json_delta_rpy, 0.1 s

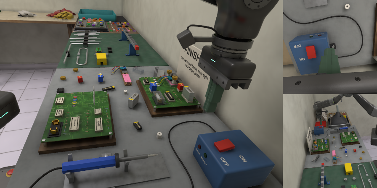R 741 20 145, 0 0 -100, -28 96 0, 0. Base. Camera 613 -329 361, -7 86 -51, 99 12 7

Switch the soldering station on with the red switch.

{"arm": {"position": {"x": 18.0, "y": -13.7, "z": -8.4}, "rotation": {"roll": -0.1, "pitch": -0.2, "yaw": 1.2}}}
